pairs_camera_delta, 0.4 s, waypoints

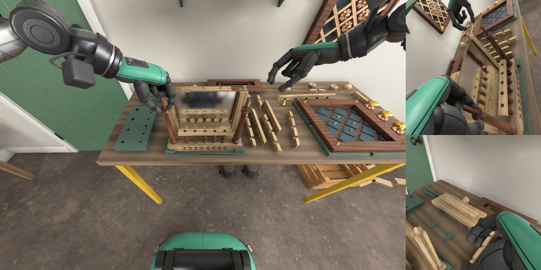R 221 -155 400, -53 67 52, -35 -73 58, 28, tips 14 25 124, 24 68 125, 6 68 125, -10 40 66, -22 39 59. L -106 -74 362, 6 56 83, -86 45 -24, 5, tips 15 -33 124, 15 -62 126, 7 -45 63, -10 -43 56, -22 -42 51. Base. Head 0 38. Camera 424, 0 -63 -78

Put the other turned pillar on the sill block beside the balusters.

R: position x=+0 y=+0 z=+0 grip=+1 thumb thumb_x=+0 thumb_y=-1 thumb_z=+0 index index_x=+0 index_y=+0 index_z=+0 middle middle_x=+0 middle_y=+0 middle_z=+0 ring ring_x=+0 ring_y=+0 ring_z=-1 little little_x=+0 little_y=+0 little_z=+0 | L: position x=+0 y=-1 z=+0 rotation rx=+0.0 ry=-0.8 rz=-1.0 grip=+2 thumb thumb_x=+0 thumb_y=+1 thumb_z=+0 index index_x=+0 index_y=-2 index_z=+0 middle middle_x=+0 middle_y=+0 middle_z=+0 ring ring_x=+0 ring_y=+0 ring_z=+0 little little_x=+0 little_y=+0 little_z=+0 | base forward=+0 left=+0 turn_left=+0.0 | head pan=+0.2 tilt=-0.1
